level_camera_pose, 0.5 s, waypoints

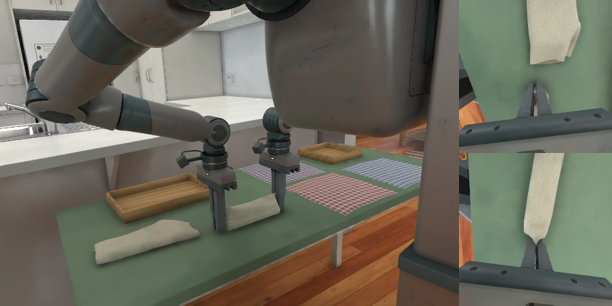R 130 398 877, -1 100 0, -53 0 85, 4. L -48 399 764, 0 100 0, -53 0 85, 8. Base. Camera 413, -1 25 97, 100 5 0
R532600469499600500447500585004 L488600441500600500447500585008 B500500500

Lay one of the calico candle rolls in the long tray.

R532597469499600500447500585000 L488597441
